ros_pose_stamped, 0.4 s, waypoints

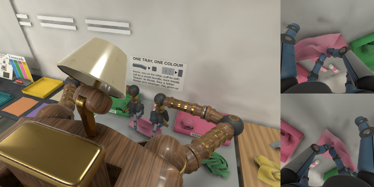R 594 -112 974, 11 0 -99, 8 100 1, 2, tips 0 0 176, 115 0 177, -1 22 176, -115 0 177. L 642 92 961, 11 0 -99, -32 95 -4, 6, tips 0 11 178, 115 0 177, 2 -14 179, -128 0 172. Base. Camera -243 -282 1908, 75 29 -60, 35 -94 -1
right_pose: {position: {x: 0.5937, y: -0.1121, z: 0.9742}, orientation: {x: 0.042, y: 0.998, z: 0.002, w: 0.054}}
right_gripper: {position: 0.0021}
right_thumb: {thumb_x: 0.0000, thumb_y: 0.0001, thumb_z: 0.1760}
right_index: {index_x: 0.1153, index_y: -0.0001, index_z: 0.1769}
right_middle: {middle_x: -0.0006, middle_y: 0.0217, middle_z: 0.1757}
right_ring: {ring_x: -0.1150, ring_y: 0.0002, ring_z: 0.1767}
left_pose: {position: {x: 0.6416, y: 0.0920, z: 0.9614}, orientation: {x: -0.160, y: 0.986, z: -0.010, w: 0.054}}
left_gripper: {position: 0.0058}
left_thumb: {thumb_x: 0.0000, thumb_y: 0.0113, thumb_z: 0.1776}
left_index: {index_x: 0.1148, index_y: -0.0003, index_z: 0.1773}
left_middle: {middle_x: 0.0017, middle_y: -0.0141, middle_z: 0.1787}
left_ring: {ring_x: -0.1280, ring_y: 0.0001, ring_z: 0.1717}
base: {forward: 0.0000, left: 0.0000, turn_left: 0.000}

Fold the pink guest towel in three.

right_pose: {position: {x: 0.5646, y: -0.1130, z: 0.9429}, orientation: {x: 0.033, y: 0.997, z: 0.002, w: 0.076}}
right_gripper: {position: 0.0000}
right_thumb: {thumb_x: 0.0000, thumb_y: 0.0114, thumb_z: 0.1683}
right_index: {index_x: 0.1154, index_y: -0.0001, index_z: 0.1768}
right_middle: {middle_x: 0.0004, middle_y: 0.0056, middle_z: 0.1668}
right_ring: {ring_x: -0.1151, ring_y: 0.0002, ring_z: 0.1767}
left_pose: {position: {x: 0.6176, y: 0.0921, z: 0.9342}, orientation: {x: -0.147, y: 0.988, z: -0.004, w: 0.044}}
left_gripper: {position: 0.0002}
left_thumb: {thumb_x: 0.0000, thumb_y: -0.0018, thumb_z: 0.1695}
left_index: {index_x: 0.1149, index_y: -0.0003, index_z: 0.1772}
left_middle: {middle_x: -0.0003, middle_y: 0.0085, middle_z: 0.1644}
left_ring: {ring_x: -0.1286, ring_y: 0.0001, ring_z: 0.1713}
